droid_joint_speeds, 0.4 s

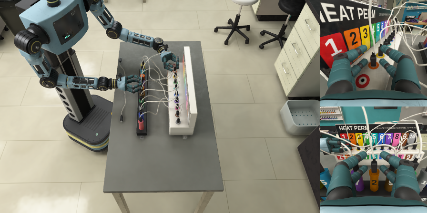R joints -6 0 -31 89 2 6 85, 510 46 140, 86 51 -1, 51 -86 0, 28, tips 19 -22 131, 19 22 131, -19 23 131, -19 -23 131. L joints 13 12 16 64 100 -51 -11, 619 285 126, 85 -52 -8, -53 -85 -2, 28, tips 18 22 131, 19 -22 131, -19 -22 131, -19 22 131. Torso joints 793. Base. Camera 1104 -764 1306, -28 50 -82, 87 49 0

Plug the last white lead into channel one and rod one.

[-0.29, 0.15, 0.02, 0.46, 0.01, -0.23, -0.02, 0.75, 0.000, 0.000, 0.000, 0.000, 0.000, 0.000, 0.000, 0.000, 0.000, 0.000, 0.004, 0.000, -0.54, 0.27, 0.05, 0.79, -0.22, 0.04, 0.68, 0.75, 0.000, 0.000, 0.000, 0.000, 0.002, 0.000, 0.000, 0.000, 0.000, 0.000, 0.000, 0.000, 0.001, 0.000, 0.000, 0.000]
